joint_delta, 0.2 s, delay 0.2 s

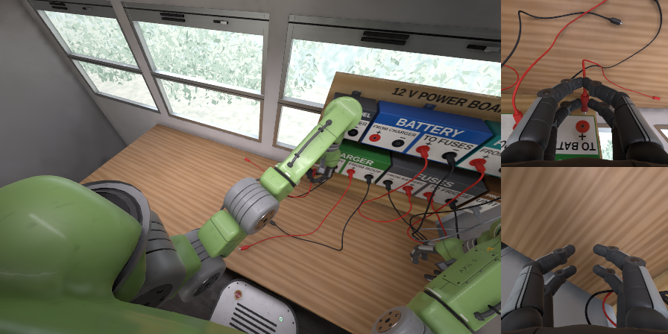R joints 33 -20 85 53 105 164 31, 414 -417 113, 0 0 -100, 76 65 0, 26, tips 19 -21 147, 18 21 147, -18 21 147, -18 -21 146. L joints -26 19 82 17 68 -158 5, 536 -27 216, 3 0 -100, 0 100 0, 0, tips 19 1 146, 18 -7 147, -18 -10 145, -18 12 145. Torso joints 622. Base. Camera 104 29 704, 59 26 -76, 40 -92 0

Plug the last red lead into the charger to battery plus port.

R500501499500500500500501i500500500m500500500r500500500 L504529461506491511486500t500461466i500553445m500550455r500450456 B500500500
